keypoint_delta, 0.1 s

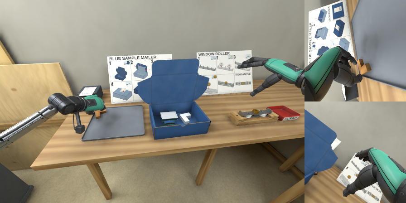R 370 181 433, -26 70 67, -26 -71 65, 96, tips 15 -12 123, 21 106 124, 4 106 125, -13 107 122, -28 104 102. L -296 372 491, -40 74 54, -80 1 -60, 19, tips 15 -23 125, 15 -71 126, 7 -43 74, -10 -41 65, -22 -39 59. Base. Head 5 24. Camera 423, -1 54 84, 100 1 0

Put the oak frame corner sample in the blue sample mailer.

R500500500 L497520506504501503497501498t500500500i500500500m499500500r500499500l501500500 B500500500 E499500
